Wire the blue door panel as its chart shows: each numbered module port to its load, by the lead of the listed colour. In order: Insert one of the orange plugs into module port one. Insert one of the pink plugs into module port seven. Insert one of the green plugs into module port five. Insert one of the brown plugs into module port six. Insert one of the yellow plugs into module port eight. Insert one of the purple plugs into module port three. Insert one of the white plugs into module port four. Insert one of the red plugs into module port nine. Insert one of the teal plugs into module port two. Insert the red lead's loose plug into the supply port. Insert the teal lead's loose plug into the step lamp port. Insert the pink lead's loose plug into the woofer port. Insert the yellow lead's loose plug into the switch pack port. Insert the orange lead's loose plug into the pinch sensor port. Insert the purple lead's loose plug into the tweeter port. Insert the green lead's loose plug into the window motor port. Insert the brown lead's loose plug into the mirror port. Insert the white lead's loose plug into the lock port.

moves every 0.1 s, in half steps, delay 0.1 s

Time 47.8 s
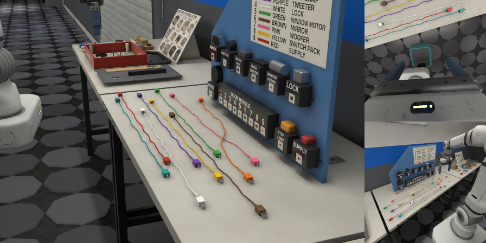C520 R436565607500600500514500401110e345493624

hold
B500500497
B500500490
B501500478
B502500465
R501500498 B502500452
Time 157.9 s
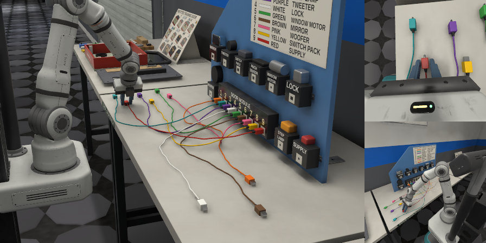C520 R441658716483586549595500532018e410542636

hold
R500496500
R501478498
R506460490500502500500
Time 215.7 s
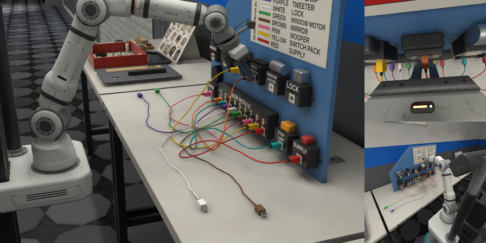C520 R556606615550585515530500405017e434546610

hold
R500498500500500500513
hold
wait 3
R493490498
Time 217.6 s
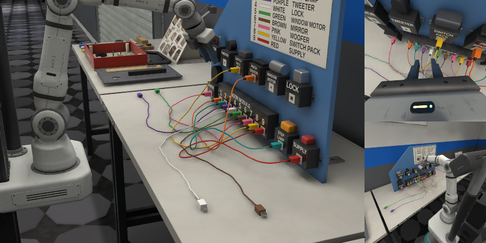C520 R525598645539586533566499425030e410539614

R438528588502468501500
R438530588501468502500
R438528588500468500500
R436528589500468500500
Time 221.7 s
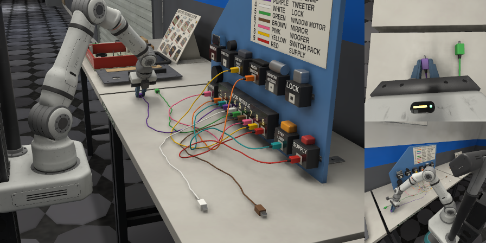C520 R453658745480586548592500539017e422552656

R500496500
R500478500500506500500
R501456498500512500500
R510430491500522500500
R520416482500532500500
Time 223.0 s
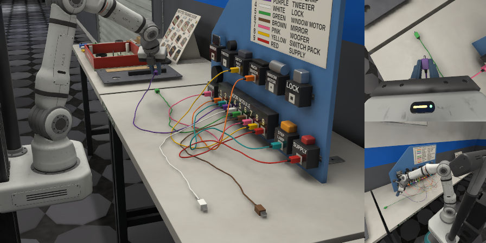C520 R476626722511586550597500478017e409540631

R567464425500540500500
R567464425498538501500
R569464424498538499500
R569464424499538498500
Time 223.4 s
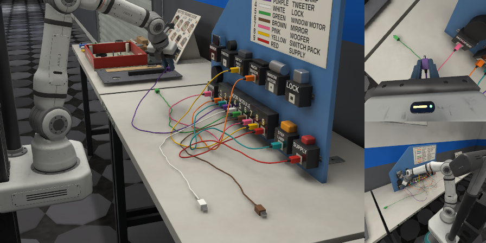C520 R492617704527586544585500448017e406539623

R567464425500538500500
R567464423498540501500
R567464423498540501500
R567464423499538498500
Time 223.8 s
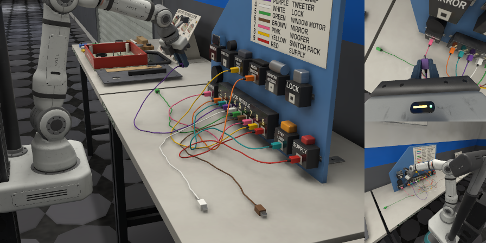C520 R507609687538586534567501425017e406538621

R567464423499538498500
R566468427500538500500
R567480441498536501500
R568496459498534501500
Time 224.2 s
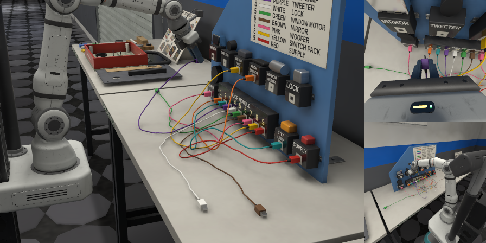C520 R519603673545586525546501411017e408539620

R557510481500526500500
R541516498499516498500
R521512503499508498500
hold
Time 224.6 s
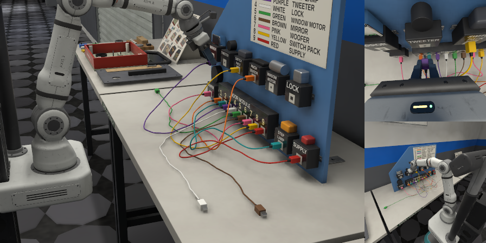C520 R530606670549586516531500405017e417541623

hold
hold
hold
hold
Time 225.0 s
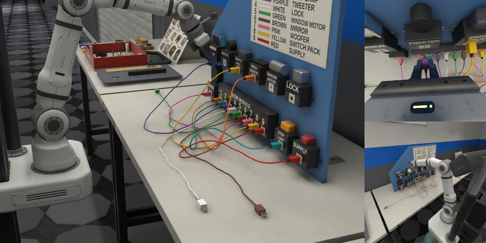C520 R530606670549586516531500405017e417541623

hold
hold
R515498502
R529500507499502498500
R531502506
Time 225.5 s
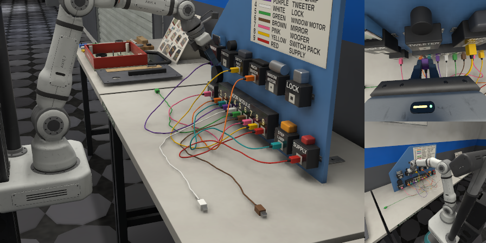C520 R532605670549586516531500405017e418541624

R522500507
R518498504
R518498506
R518498506
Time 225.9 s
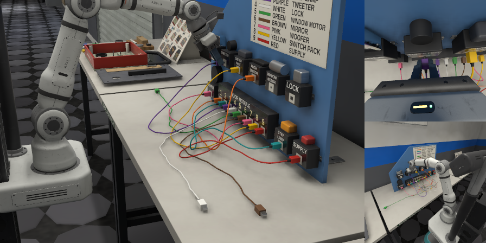C520 R537606671549586515530499405017e423543626

R518500506
R518500506
hold
R507500502
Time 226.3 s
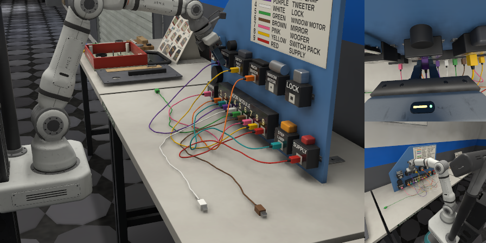C520 R538606672549586515530499405017e425544627

R502500501
R500500500
R496498499
hold
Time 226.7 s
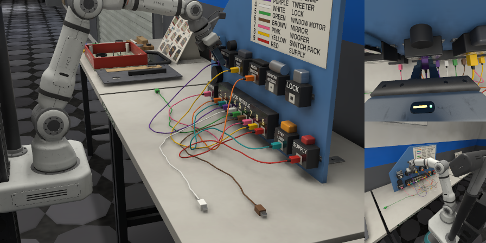C520 R538606672550585515530499405017e424543626

hold
hold
R498498501
hold
hold
hold
R500500500
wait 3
R500500500500500500513
hold
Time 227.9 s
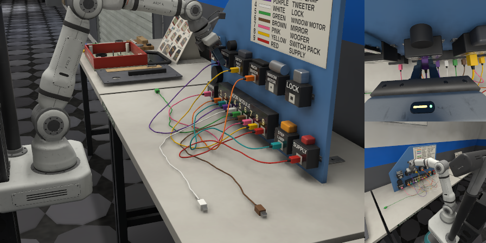C520 R538606672550585515530499405017e424544626

hold
hold
R496494499500498500500
R487478499500494500500
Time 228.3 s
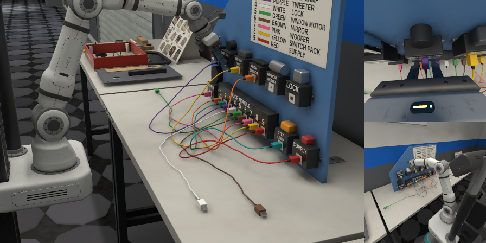C520 R538606672550585515530499405030e424544626

R475464500500488500500
R460458514500476500500
R449464534500468500500
R445490560500464500500
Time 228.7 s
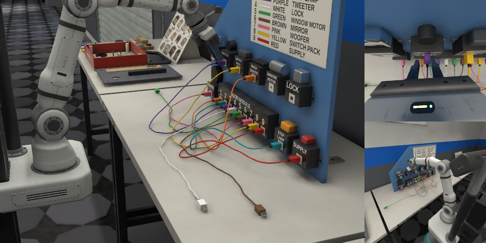C520 R532598674548585522542499409030e418541624

R444518579500464500500
R444538587500464500500
R442542587500462500500
R442542587501462502500
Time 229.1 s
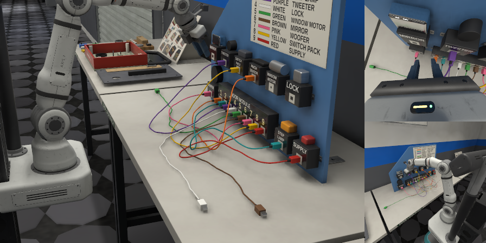C520 R519603690540585533565499424030e415541626

R445542589501464502500
R443542589500464500500
R443544589500462500500
R443542589501462502500
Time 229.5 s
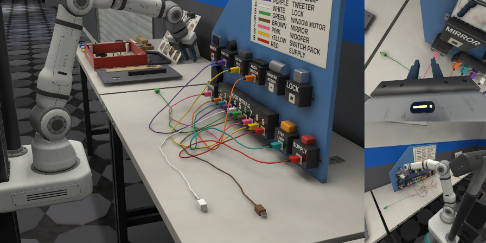C520 R507612710530586543583499444030e417542631

R442544587501464502500
R442542587502464499500
R442542586502464499500
R444542587500462500500
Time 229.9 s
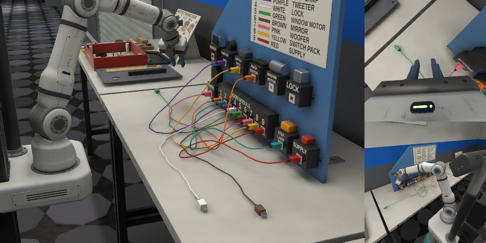C520 R496620726518586548594499466030e419544637

R442542587501462502500
R442542586501464502500
R443544583500464500500
R446548578500464500500
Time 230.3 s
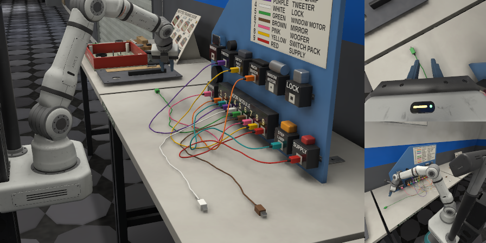C520 R483629745504586551600500493030e423549648

R454556568502466499500
R465566548502468501500
R477570531501472502500
R488560516500480500500
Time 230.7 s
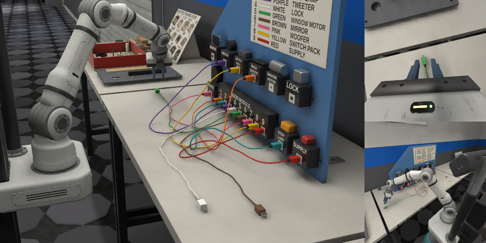C520 R473644760489586550598500521030e428559662

R495542503500488500500
R498520499502494499500
hold
R500500500500500500500
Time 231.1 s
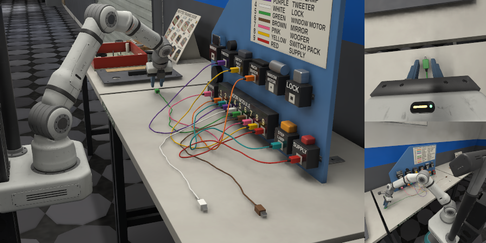C520 R472652761485586550596500529030e430561664

hold
hold
hold
R500512500
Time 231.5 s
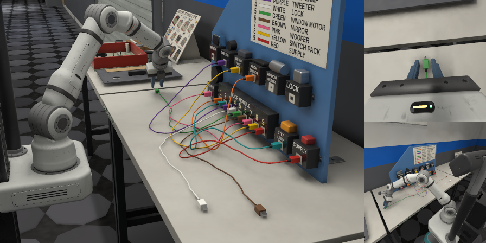C520 R472651761485586549596500529030e430561664

R500526500
R500532500
R502526499
R502514499
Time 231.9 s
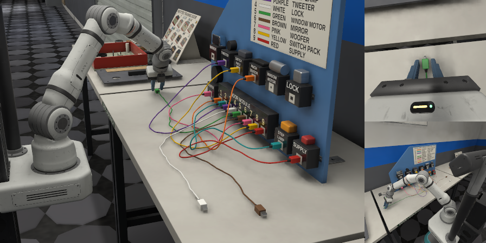C520 R472656761485586549596500529030e431563666

R500506500
hold
hold
R498500501500498500470
hold
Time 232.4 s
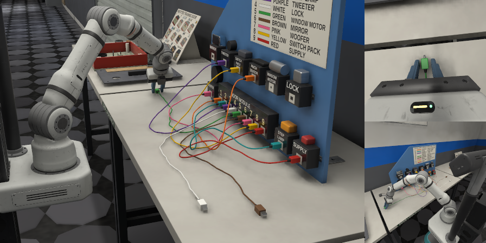C520 R472658761485586549596500529030e431563666

R500500500
hold
hold
hold
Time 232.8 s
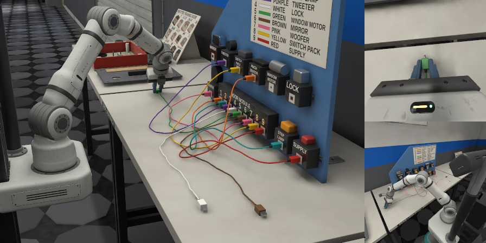C520 R472658761485586549595500530017e432564666

R500488500
R500468500
R500440500
R501414498
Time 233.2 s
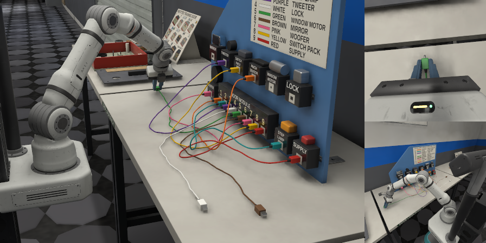C520 R472651761485586549596500530017e430561664

R502398491500502500500
R506392484500504500500
R510392477500506500500
R514394467500508500500
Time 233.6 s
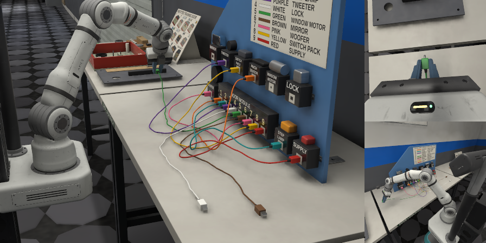C520 R473632759486586550596500528017e427557659

R519398456500512500500
R525406444498514501500
R530418432498516501500
R534430423500520500500
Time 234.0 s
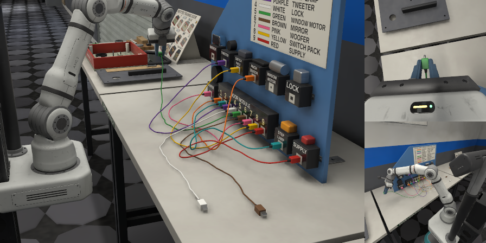C520 R479609746492586551599500517017e422549647

R537442412500522500500
R541456404500524500500
R545468402500524500500
R546478399500526500500
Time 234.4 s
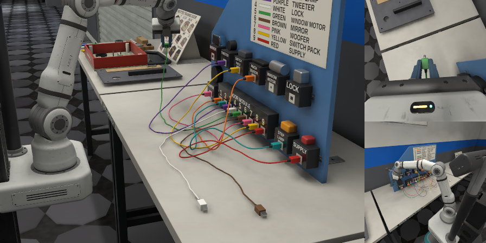C520 R486599729499585552600500502017e418544638

R545488397498526501500
R545496397498526501500
R545502397498526501500
R547504395498526501500
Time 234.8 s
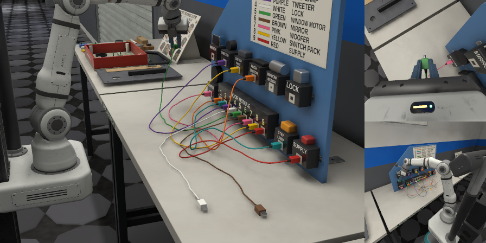C520 R496597707509585551598500482017e414541627

R547502395499526498500
R547502395499528498500
R545504395498528501500
R547504395498526501500
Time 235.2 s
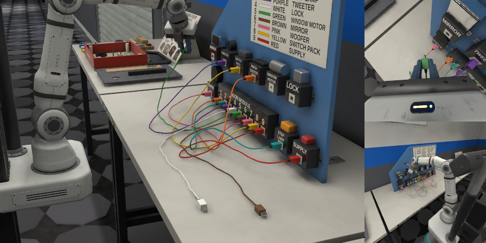C520 R506597684519585548593500463017e410539620

R547504395498526501500
R545502395500526500500
R545502395499526498500
R547504395498528499500
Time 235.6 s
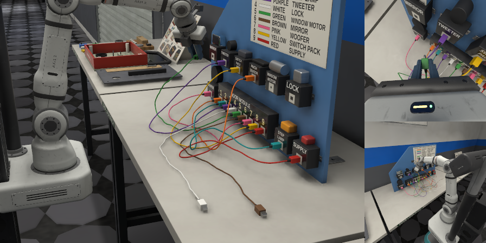C520 R518598659529585543583500444017e410539615

R547504395498528501500
R547504395500526500500
R546504393500526500500
R544502393498526501500
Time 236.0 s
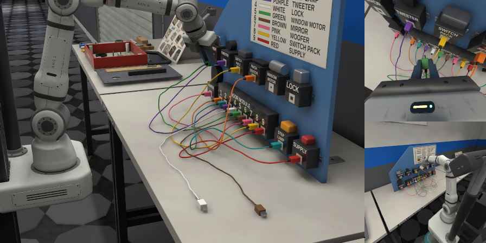C520 R526599639536586538572500430017e412539613

R545502395498528501500
R545504395499528498500
R544504393499526498500
R544502393498526501500
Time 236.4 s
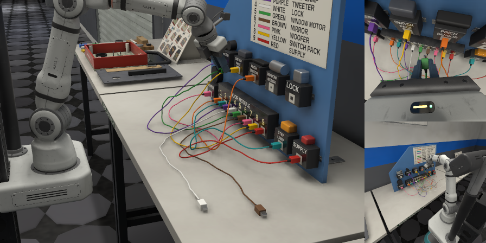C520 R536600616543586530556500417017e418540609

R546502393498528501500
R544502393500528500500
R547508403499524498500
R555516419499522498500
